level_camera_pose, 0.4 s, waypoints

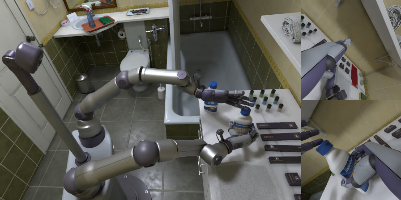R 340 818 616, 31 21 93, 95 0 -32, 72, tips 17 7 137, 26 95 138, 5 96 137, -16 96 134. L 253 644 560, 26 8 -96, -94 -19 -27, 33, tips 61 -115 82, 33 -158 106, 5 -170 111, -22 -160 106. Camera 922, -9 69 72, 99 13 0
R585704404531521593595500468072t500500500i500500500m500500500r500500500 L563661390526508404406481473033t500500500i500500500m500500500r500500500

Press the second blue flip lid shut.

R585704404531521593595501468057t502536494i498479498m500487498r500495500 L563664390525506403407475474034r500501500
